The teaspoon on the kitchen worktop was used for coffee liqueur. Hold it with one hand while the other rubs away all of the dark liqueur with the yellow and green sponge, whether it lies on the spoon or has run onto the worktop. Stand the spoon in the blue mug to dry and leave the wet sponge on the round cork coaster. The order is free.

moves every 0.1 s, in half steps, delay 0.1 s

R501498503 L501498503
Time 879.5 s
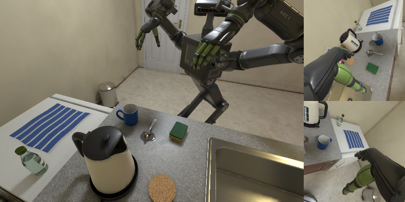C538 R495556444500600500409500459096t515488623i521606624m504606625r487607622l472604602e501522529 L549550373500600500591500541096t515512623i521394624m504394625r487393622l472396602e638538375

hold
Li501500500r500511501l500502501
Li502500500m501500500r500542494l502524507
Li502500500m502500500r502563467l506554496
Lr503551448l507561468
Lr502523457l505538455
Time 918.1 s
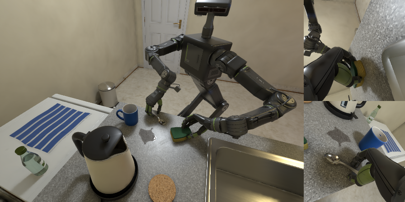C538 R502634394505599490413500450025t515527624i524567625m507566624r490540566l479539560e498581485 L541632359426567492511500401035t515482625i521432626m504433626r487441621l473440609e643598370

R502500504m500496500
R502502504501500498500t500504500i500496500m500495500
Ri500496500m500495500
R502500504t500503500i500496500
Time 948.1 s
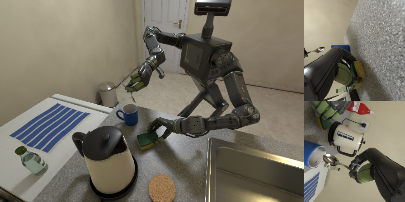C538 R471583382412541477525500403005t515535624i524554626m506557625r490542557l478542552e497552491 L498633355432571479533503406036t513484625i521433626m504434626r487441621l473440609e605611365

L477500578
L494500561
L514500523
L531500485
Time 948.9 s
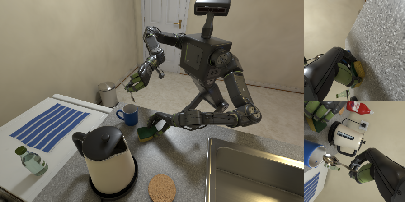C538 R471583382412541477525499403005t515535624i524554626m506557625r490542557l478542552e497552491 L502633358432570479533504406035t513483625i521432626m504433626r487441622l473440609e610610365

R499498504 L497500483
L483500522e488500500
L475500560e492504502
L473500582e491510503
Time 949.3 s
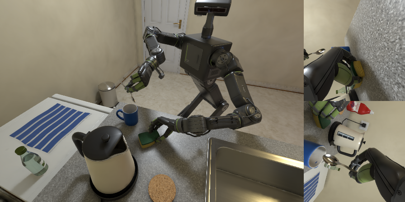C538 R471583382412541477525500403005t515535624i524554626m506557625r490542557l478542552e497552491 L500633356432571479533504406036t513483625i521433626m504433626r487442621l473440609e608610365

L483500584
L500500567500500500500
R503496502 L520500528
L535500490
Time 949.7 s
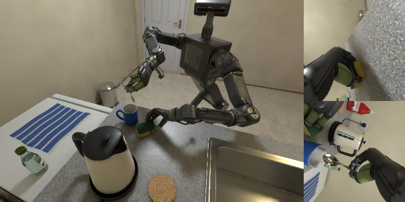C538 R470583382412541477525499403005t515535624i524554626m506557625r490542557l478542552e497552491 L497633370432570478533503406036t513484625i521433626m504433626r487442621l473440609e608612365

L545500453
L546500430
R501498503 L537500433
L520500451
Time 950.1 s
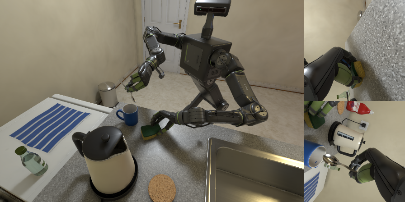C538 R471583382412541477525499403005t515535624i524554626m506557625r490542557l478542552e497552491 L505633363432570479533504406035t513483625i521432626m504433626r487441622l473440609e615609364

L499500487
L484500525
L473500559
L473500582
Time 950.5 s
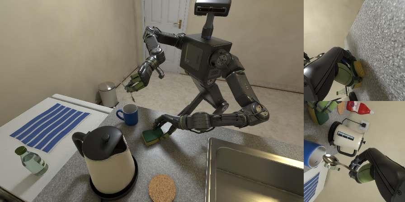C538 R471583382412541477525500403005t515535624i524554626m506557625r490542557l478542552e497553491 L505633360432570479533503406036t513484625i521433626m504433626r487441622l473440609e614609364

L484500580
L499500564
L519500526e521486497
L536500488
